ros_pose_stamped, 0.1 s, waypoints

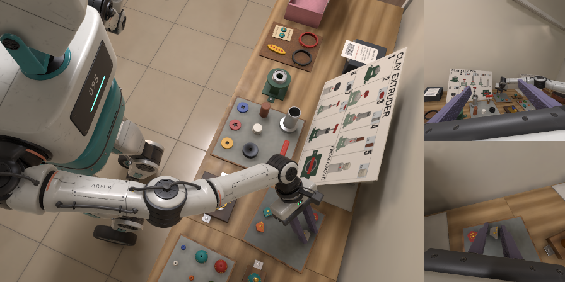R 722 -155 30, 48 -39 -79, -63 -78 0, 33. L 266 321 391, 81 -58 -7, -53 -78 33, 128. Base. Camera 481 -360 1011, -7 40 -91, 98 19 1
right_pose: {position: {x: 0.7223, y: -0.1548, z: 0.0296}, orientation: {x: 0.891, y: -0.314, z: 0.309, w: 0.109}}
right_gripper: {position: 0.0325}
left_pose: {position: {x: 0.2659, y: 0.3207, z: 0.3910}, orientation: {x: 0.724, y: -0.105, z: 0.605, w: 0.314}}
left_gripper: {position: 0.1280}
base: {forward: 0.0000, left: 0.0000, turn_left: 0.000}

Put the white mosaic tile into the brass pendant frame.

right_pose: {position: {x: 0.7228, y: -0.1556, z: 0.0295}, orientation: {x: 0.892, y: -0.313, z: 0.308, w: 0.108}}
right_gripper: {position: 0.0155}
left_pose: {position: {x: 0.2651, y: 0.3214, z: 0.3913}, orientation: {x: 0.724, y: -0.105, z: 0.605, w: 0.314}}
